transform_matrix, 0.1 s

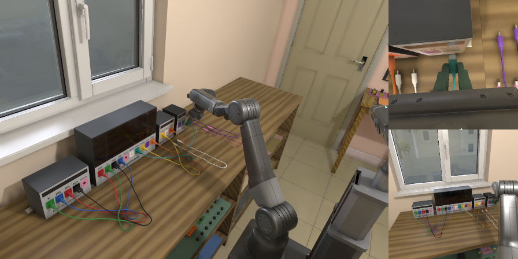R 712 -345 71, 42 0 -91, -1 -100 0, 15. Base. Camera 7 811 851, 42 -74 -52, -83 -55 11
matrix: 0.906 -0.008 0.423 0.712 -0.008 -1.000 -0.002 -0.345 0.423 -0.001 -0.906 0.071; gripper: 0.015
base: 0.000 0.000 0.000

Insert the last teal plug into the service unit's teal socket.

matrix: 0.906 -0.008 0.423 0.714 -0.008 -1.000 -0.003 -0.345 0.423 -0.001 -0.906 0.071; gripper: 0.000
